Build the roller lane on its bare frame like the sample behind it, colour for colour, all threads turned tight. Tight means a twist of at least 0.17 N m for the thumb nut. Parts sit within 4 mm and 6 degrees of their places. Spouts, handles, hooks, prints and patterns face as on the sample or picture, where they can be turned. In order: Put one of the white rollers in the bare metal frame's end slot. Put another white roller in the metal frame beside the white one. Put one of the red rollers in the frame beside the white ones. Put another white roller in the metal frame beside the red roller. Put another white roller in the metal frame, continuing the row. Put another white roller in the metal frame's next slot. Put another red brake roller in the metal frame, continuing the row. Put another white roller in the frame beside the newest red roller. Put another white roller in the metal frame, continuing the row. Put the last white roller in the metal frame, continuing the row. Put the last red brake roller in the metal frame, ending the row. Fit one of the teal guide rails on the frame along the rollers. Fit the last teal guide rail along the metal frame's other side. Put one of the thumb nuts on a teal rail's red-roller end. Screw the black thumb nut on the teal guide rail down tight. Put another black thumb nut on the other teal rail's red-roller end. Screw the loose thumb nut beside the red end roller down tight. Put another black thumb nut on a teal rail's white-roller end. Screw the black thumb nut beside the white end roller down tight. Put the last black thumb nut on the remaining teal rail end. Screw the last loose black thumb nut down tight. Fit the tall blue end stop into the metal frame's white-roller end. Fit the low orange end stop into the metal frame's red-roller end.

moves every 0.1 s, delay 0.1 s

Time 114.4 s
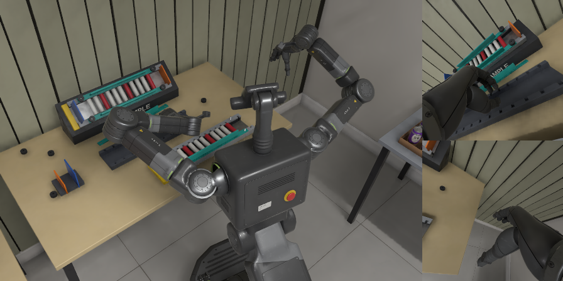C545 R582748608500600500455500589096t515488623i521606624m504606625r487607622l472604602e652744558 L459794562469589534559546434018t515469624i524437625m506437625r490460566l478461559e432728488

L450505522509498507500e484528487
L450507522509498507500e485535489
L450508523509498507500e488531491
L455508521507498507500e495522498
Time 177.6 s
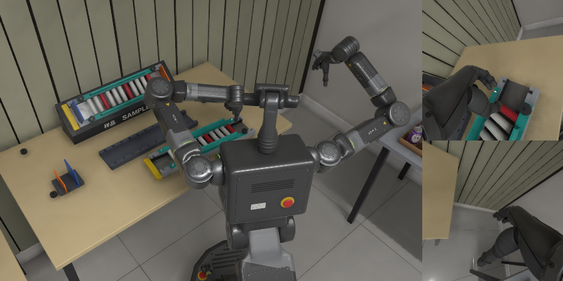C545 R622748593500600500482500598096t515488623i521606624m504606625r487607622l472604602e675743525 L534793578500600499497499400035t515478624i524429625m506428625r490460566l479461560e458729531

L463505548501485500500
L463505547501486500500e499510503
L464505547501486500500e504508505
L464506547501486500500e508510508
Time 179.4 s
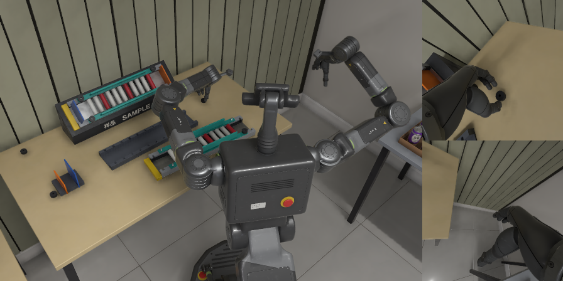C545 R622748593500600500482500598096t515488623i521606624m504606625r487607622l472604602e675743525 L500805625500600500544500410035t515478624i524429625m506428625r490460566l479461560e464744538

L501515498
L500513499
L499508499
hold
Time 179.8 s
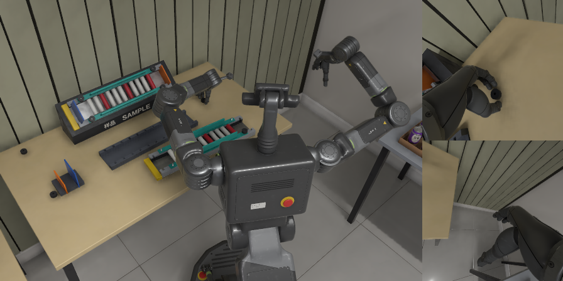C545 R622748593500600500482500598096t515488623i521606624m504606625r487607622l472604602e675743525 L500811625500600500544500410035t515478624i524429625m506428625r490460566l479461560e465747539

hold
Lt500498500i500502500m500502500
Lt500492500i500507500m500508500
Lt500497500i500502500m500502500
Lt500494499i499502500m500502499r500500499l500500499
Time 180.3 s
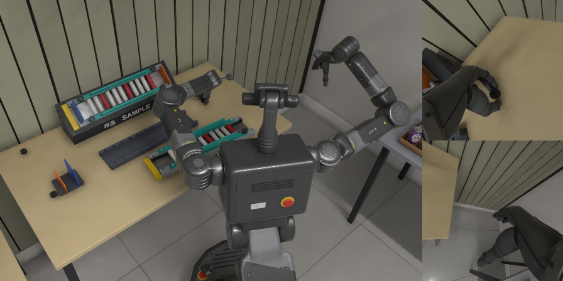C545 R622748593500600500482500598096t515488623i521606624m504606625r487607622l472604602e675743525 L500811624500600500544500410027t515474624i524433625m506433625r490460566l479461560e465747539

Lt500500501i500501500m500502500r499500500l500501500
Lt500498500i500504500m500504500l500501500
Lt500498501r500500501
Lt500496500i500504500m500504500
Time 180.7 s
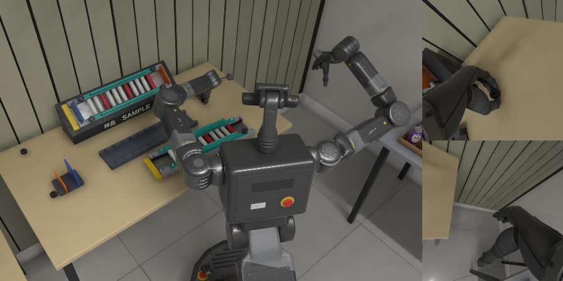C545 R622748593500600500482500598096t515488623i521606624m504606625r487607622l472604602e675743525 L500811625500600500544500410023t515473624i524434625m506435625r490460566l479461560e465747539

Lt500495499i499501500m500501500l500499500
Lt501488496i499505498m500504498r500500497l501499498
Lt502482494i498508497m500507497l501500497
Lr500500497l501500497
L500498499t501484495i499510497m499508497r500500497l501500497
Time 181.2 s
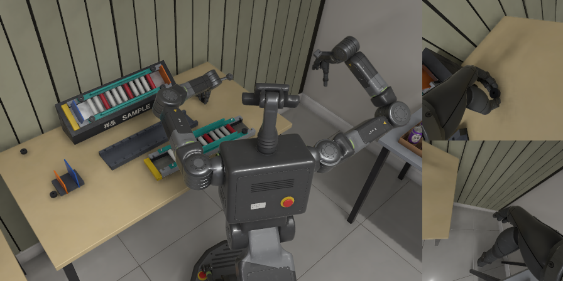C545 R622748593500600500482500598096t515488623i521606624m504606625r487607622l472604602e675743525 L500811625500600500544500410019t515470624i524435625m506436625r490460564l479461558e465747539

L499492499r500500497e502493500
L499483499r500500497l500500498
L499473499m500508497r500500497l500500498
L499466499
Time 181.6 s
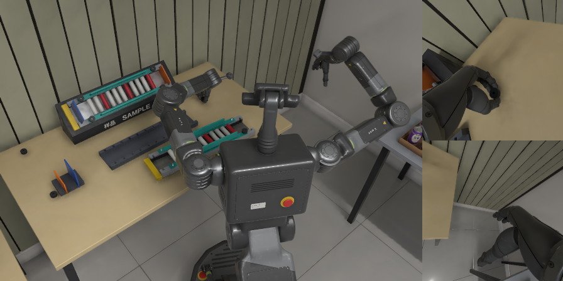C545 R622748593500600500482500598096t515488623i521606624m504606625r487607622l472604602e675743525 L500809625500600500544500410018t515469624i524436625m505437625r490460561l479461555e465745539

L498463499500501500500i498509498r500499497l500499498
L499464497
L509472485500499500500e499482495
L522482470500497500500t501487497i499508498m500506498r499499499l500499499e499480494
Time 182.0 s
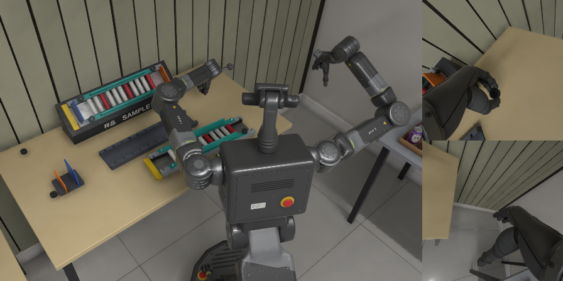C545 R622748593500600500482500598096t515488623i521606624m504606625r487607622l472604602e675743525 L500796624500600500544500410018t515470624i524435625m506437625r490459558l479460552e464739537

L531490458500496500500
L534495454500496500500t501486496r500499499l500499499
L534496453500496500500t501483494i498509497m500507497r500499499l500499499
L534497453500496500500t501481494i498510497m500508497r500498499e509488500
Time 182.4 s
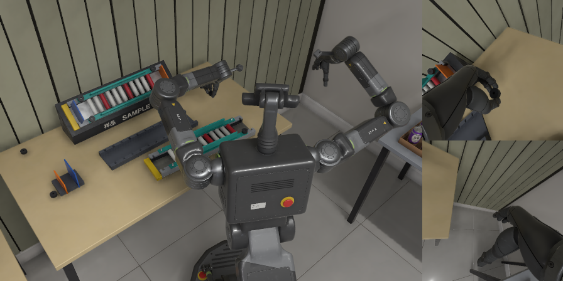C545 R622748593500600500482500598096t515488623i521606624m504606625r487607622l472604602e675743525 L511791611500600500548500412019t515470624i524436625m506437625r490459557l478459551e464732535

L536498452499496500500t501481493m500509496e513487501
L535499453499496500500e517489502
L533503456499496500500
L527508462500496500500
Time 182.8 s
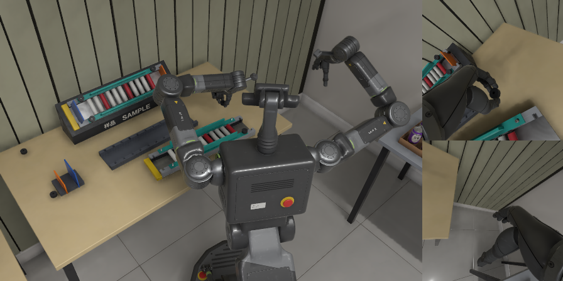C545 R622748593500600500482500598096t515488623i521606624m504606625r487607622l472604602e675743525 L524790593500600500552501415018t515469624i524436625m506437625r490457556l478458551e468728535

L518513475
L508515487t501484495i499509497m500507497
L502510496t501488497i499507498m500506498
hold
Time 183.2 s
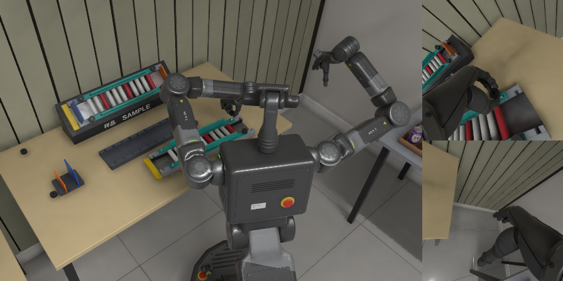C545 R622748593500600500482500598096t515488623i521606624m504606625r487607622l472604602e675743525 L532796582499600501555501417018t515470624i524436625m506437625r490457556l478458551e473729537

hold
Lt501487496
hold
L499501499
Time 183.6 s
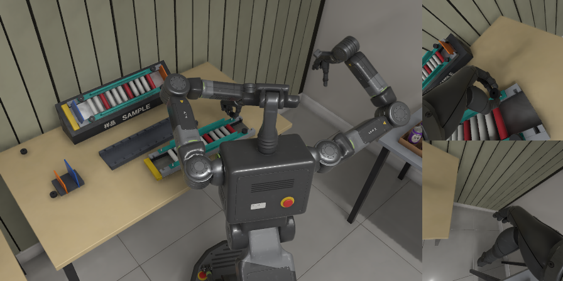C545 R622748593500600500482500598096t515488623i521606624m504606625r487607622l472604602e675743525 L533796582499600500555501417019t515470624i524436625m506437625r490457556l478458551e473729537

L499504499
L499507498
L499507498
L499507499
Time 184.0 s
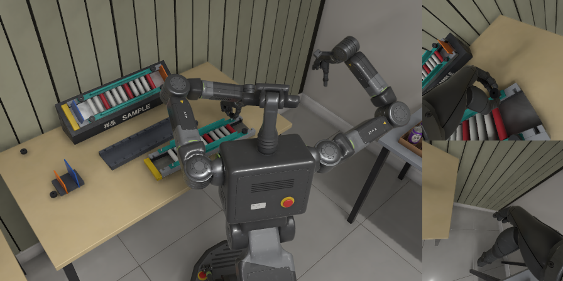C545 R622748593500600500482500598096t515488623i521606624m504606625r487607622l472604602e675743525 L532798582499600500555501417019t515470624i524436625m506437625r490457556l478458551e473730538

L499506499
L499505499t501493499i499504499m500503499
Lt500499500i500501500m500501500
Lt500501500i500499500m500499500
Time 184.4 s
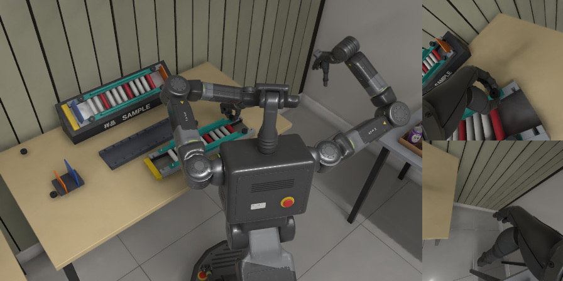C545 R622748593500600500482500598096t515488623i521606624m504606625r487607622l472604602e675743525 L532800582499600500555501417019t515470624i524436625m506437625r490457556l478458551e473732538

Lt500501500i500498500m500498500
Lt500502500i500498500m500497500
Lt500503500i500497500m500497500
Lt500505500i500495500m500494500r500502504l500501503
Li500497500m500496500r500501503
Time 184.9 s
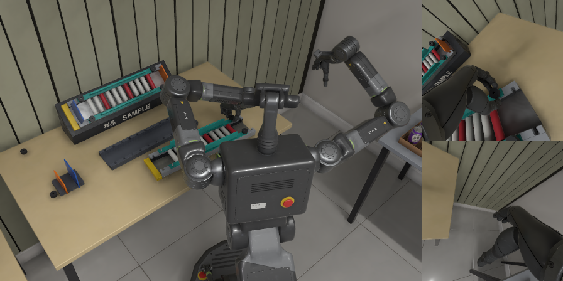C545 R622748593500600500482500598096t515488623i521606624m504606625r487607622l472604602e675743525 L532801582499600500555501417026t515474624i524432625m506433625r490457556l478458551e473732538

Li500498500r500502507l501502506
Lr500500504l500501503
L502499502r500500504l500500503
L507500506500500499500r500500502l500500502e509498502
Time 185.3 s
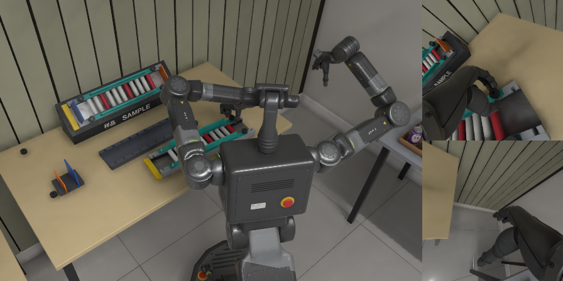C545 R622748593500600500482500598096t515488623i521606624m504606625r487607622l472604602e675743525 L532801582499600500555501417032t515477624i524429625m506430625r490459562l478460556e473732538

L506500511r500500502e510501503
L498499516r500500502e502501501
L492499511r500500502l501500501
L492499499r500501501
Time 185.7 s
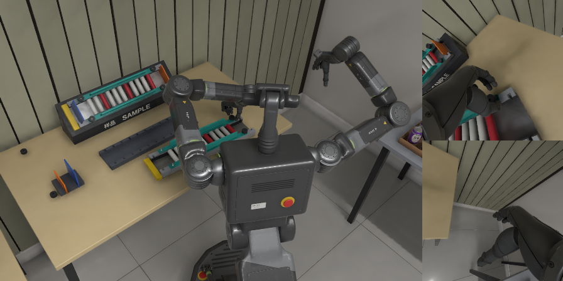C545 R622749593500600500482500598096t515488623i521606624m504606625r487607622l472604602e675743525 L534801587500600500555500417034t515479624i524429625m506430625r490459565l478460558e475732539

L491498491500500500500t500496500r500501501
L488499488l500501501
L484499490t496495499
L482499496t495493499
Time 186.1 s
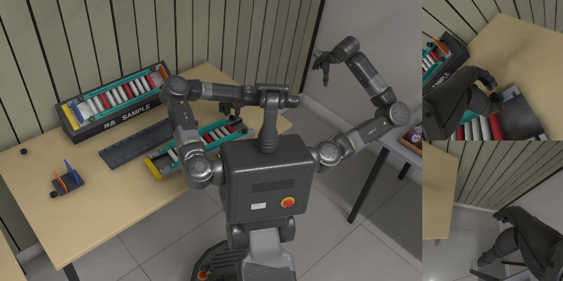C545 R622748593500600500482500598096t515488623i521606624m504606625r487607622l472604602e675744526 L530801584501600500555499417037t518481625i524429625m506430625r490460566l479461559e471732538

L488499492t495492499
L500499478t497491499
L510499475t500494499
L513498489t501501500
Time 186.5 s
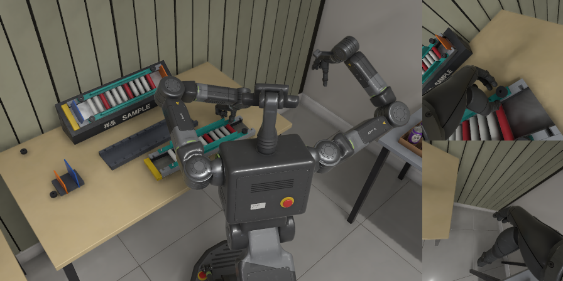C545 R622748593500600500482500598096t515488623i521606624m504606625r487607622l472604602e675744526 L528801579501600500555499417029t513474624i524429625m506430625r490460566l478461560e468732537

L513498505t502503500
L517499512i500503499e519500506
L520499511
L519499507i500505499
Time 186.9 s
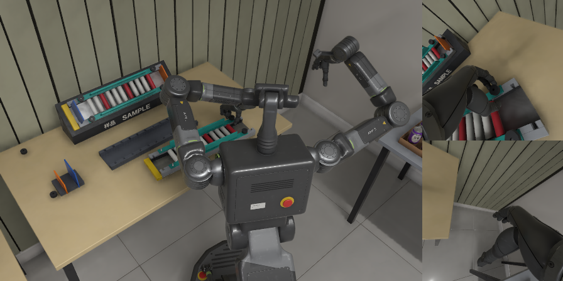C545 R622748593500600500482500598096t515488623i521606624m504606625r487607622l472604602e675744525 L534801581500600500556500417033t515476624i524428625m506429625r490460566l478461560e473732538

L509500509i500502500
L491500517i500500501m500505499
L480499517m500505499
L482499505i500499500m500501500
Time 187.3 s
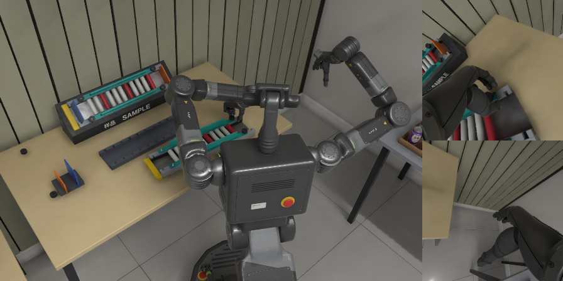C545 R623748593500600500482500598096t515488623i521606624m504606625r487607622l472604602e675743525 L535801586500600499555500417031t515476624i524430625m506429625r490460566l478461560e477733540

L489499492
L488499487t497497500
L485499490t495496500
L482499496t494495500e488497495
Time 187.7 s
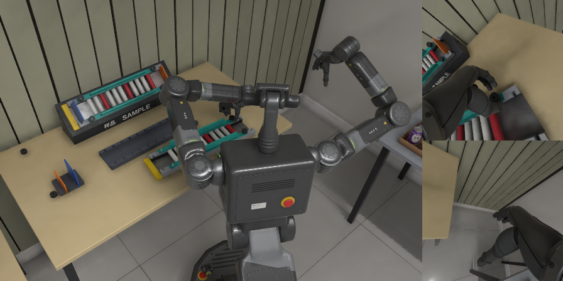C545 R623748593500600500482500598096t515488623i521606624m504606625r487607622l472604602e675743525 L531801584501600500555499416036t519481625i524430625m506430625r490460566l478461560e472733538

L488499492t495493499e492496496
L500499478t497491499e499495498
L511499476t499495499e506496501
L513499489t502501500e511497503
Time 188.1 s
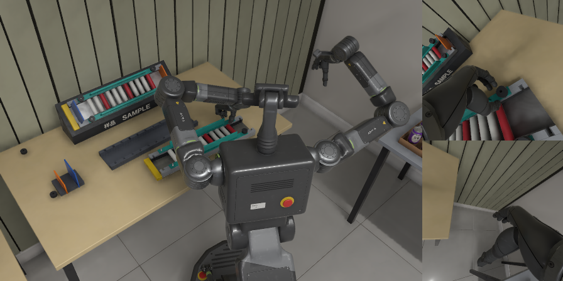C545 R622748593500600500482500598096t515488623i521606624m504606625r487607622l472604602e675744526 L528801579501600500555499417030t513475624i524430625m506430625r490460566l478461560e468731536

L513499505
L517499512
L520500511i500504500
L520499507i500505500
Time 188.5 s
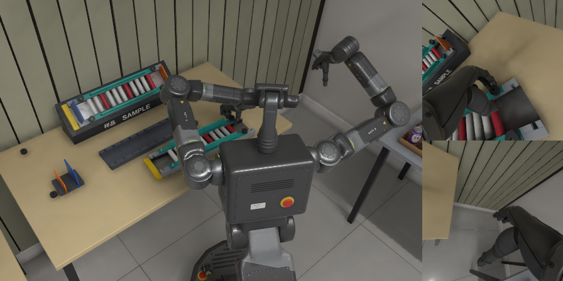C545 R622748593500600500482500598096t515488623i521606624m504606625r487607622l472604602e675743525 L534801581500600500556500417033t515476624i524427625m506429625r490460566l478461560e473731538

L509499509i500502500
L490500517m500505499
L480500517i500499500m500505499
L483499504m500501500
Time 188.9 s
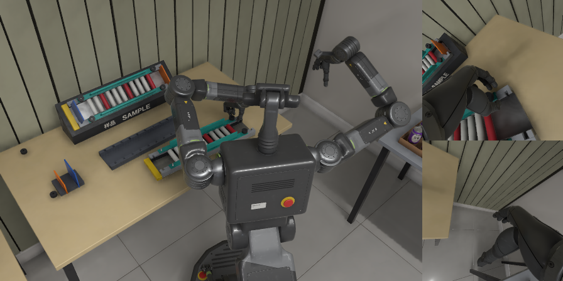C545 R623748593500600500482500598096t515488623i521606624m504606625r487607622l472604602e675743525 L535801586500600500555500417031t515476624i524431625m506430625r490460566l478461560e477733540

L489498492
L488499488m500499500
L484499491t495497499e489496495
L482499496t494495499
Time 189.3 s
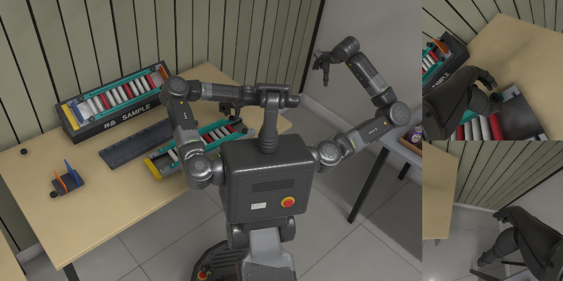C545 R623748593500600500482500598096t515488623i521606624m504606625r487607622l472604602e675743525 L531801584501600500555499416036t519481625i524430625m506430625r490460566l478461560e472733538

L488499492t494493499
L500499478t497491499
L510499475t500495499
L513498488t502500500
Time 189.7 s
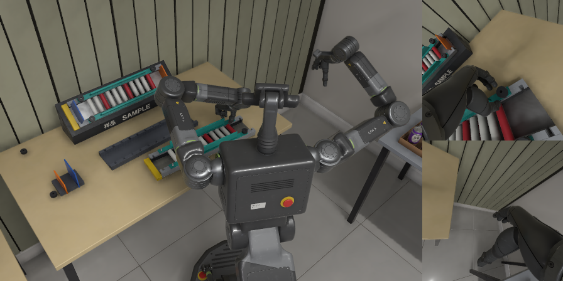C545 R622748593500600500482500598096t515488623i521606624m504606625r487607622l472604602e675743525 L528801579501600500555500417030t513475624i524430625m506430625r490460566l478461560e468732537

L514499505t502502501
L517499512
L520500511e521502507
L520499507i501505499e519499505
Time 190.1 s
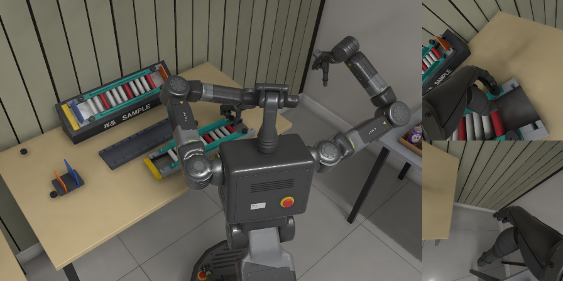C545 R622748593500600500482500598096t515488623i521606624m504606625r487607622l472604602e675743525 L534801581500600500556500417033t514476625i524428626m506427626r490460566l478461560e475732539

L509499509
L491499517i500501500m501506499
L480500520i500499501
L484499513m500501500
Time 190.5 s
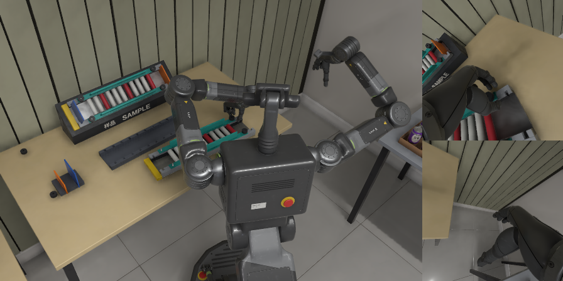C545 R623748593500600500482500598096t515488623i521606624m504606625r487607622l472604602e675743525 L535801586500600500555500417031t515476625i524431625m506430625r490460566l478461560e477732540

L494499504i500499500
Lt498496499
hold
Lt498494498
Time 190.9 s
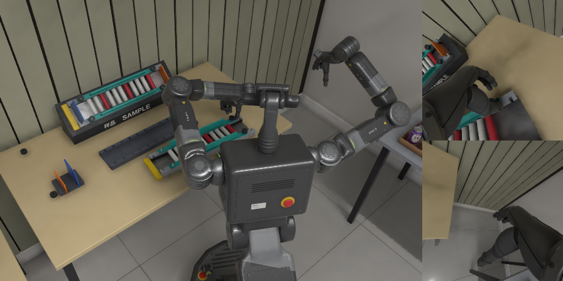C545 R623748593500600500482500598096t515488623i521606624m504606625r487607622l472604602e675743525 L533801588500600499555499416036t516481625i524430626m506430625r490460566l478461560e474733539

L497499496
L496499490t497493498
L492499487t496493499
L487499487
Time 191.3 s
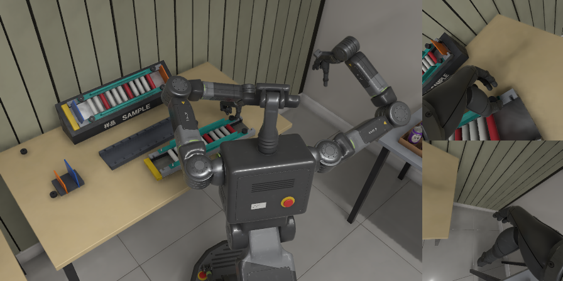C545 R623749593500600500482500598096t515488623i521606624m504606625r487607622l472604602e675743525 L532801586501600500555499416033t519478624i524429626m506430625r490460566l478461560e473733539

L483498491t493494499
L481498497t493493499
L490499491t495492499e493495496
L503499477t498493499e501492498
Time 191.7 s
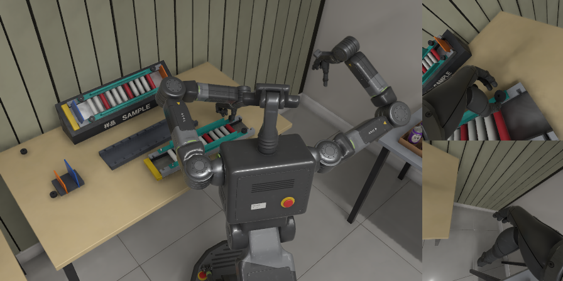C545 R622748593500600500482500598096t515488623i521606624m504606625r487607622l472604602e675743525 L527801583500600500555500417030t512474624i524429626m506430625r490460566l478461560e468732537

L512499475t501499500
L512498490t503504501
L513498506t503505501
L518499513i500505499
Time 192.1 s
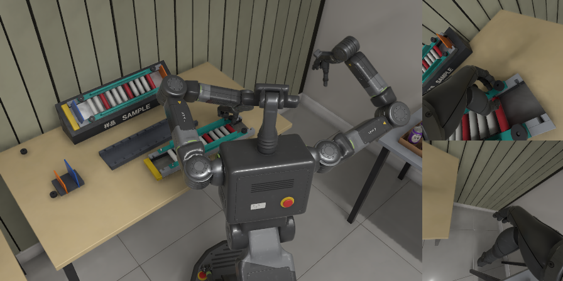C545 R622748593500600500482500598096t515488623i521606624m504606625r487607622l472604602e675744525 L530801578500600500556500417032t513474624i524425626m506430625r490460566l478461560e470730537

L522499511i500507499
L521499506i500508499
L515499505t501500500i500503500
L506500508i500499500m500508498
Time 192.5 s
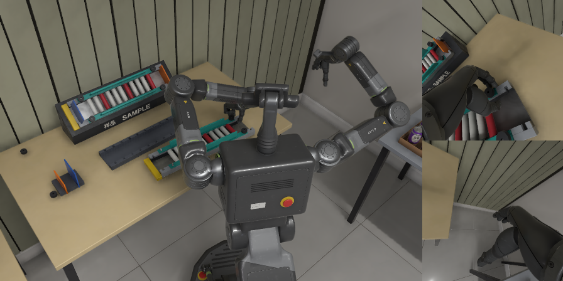C545 R622748593500600500482500598096t515488623i521606624m504606625r487607622l472604602e675744525 L537801583500600500555500417034t514477624i524432625m506423627r490460566l478461560e477732539

L494499507m500508498
L483499500m500503499
L482499496m500499500
L489499496
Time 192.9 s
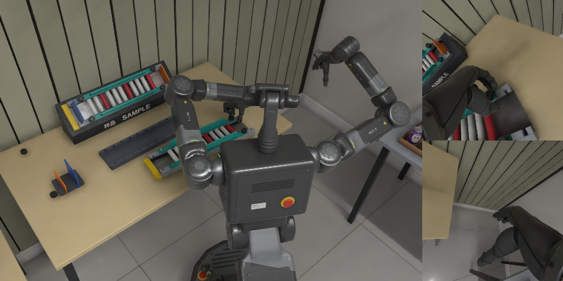C545 R622748593500600500482500598096t515488623i521606624m504606625r487607622l472604602e675743525 L535801584500600500555499417031t515477624i524430625m506431625r490460566l478461560e476733540

L497499498
hold
hold
L501499501
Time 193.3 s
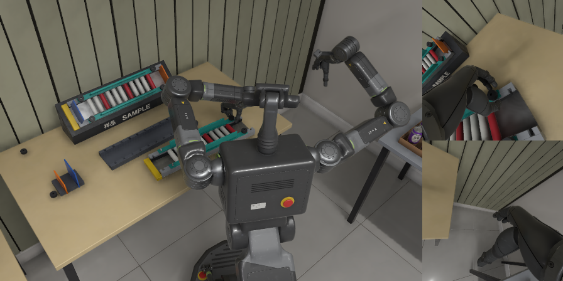C545 R622748593500600500482500598096t515488623i521606624m504606625r487607622l472604602e675744525 L534801584500600500555500417031t515476624i524430625m506430625r490460566l478461560e474733539

L501499504
L498499511501500500500e505499501
L492499514
L491498506
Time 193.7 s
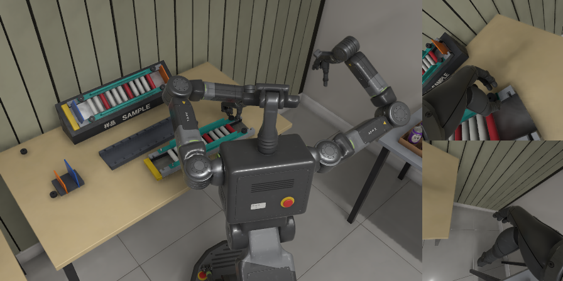C545 R622748593500600500482500598096t515488623i521606624m504606625r487607622l472604602e675743525 L533801587500600500555500417032t515477624i524430625m506430625r490460566l478461560e475733539

L492499494
L490499488t498496499
L486499488t496496499
L483499493t494496499
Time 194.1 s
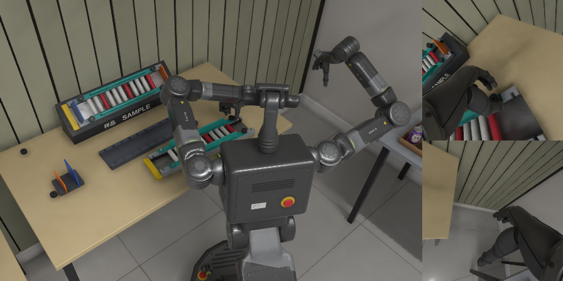C545 R623748593500600500482500598096t515488623i521606624m504606625r487607622l472604602e675743525 L530801585500600501555500416036t519481625i524430625m506430625r490460566l478461560e471732538

L484499496t494493499
L494499486t496491499
L506499474t498491499e505495500
L513499480t501498500
